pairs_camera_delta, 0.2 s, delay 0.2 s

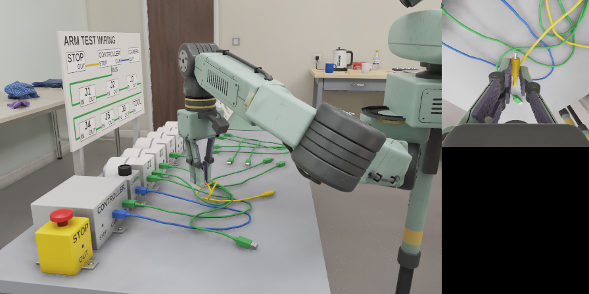R -41 63 821, 1 96 28, 82 -17 55, 12. Base. Camera 398, 0 -96 -28

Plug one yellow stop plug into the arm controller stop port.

position x=-61 y=+37 z=-74 rotation rx=-0.4 ry=-28.4 rz=-7.8 grip=-12
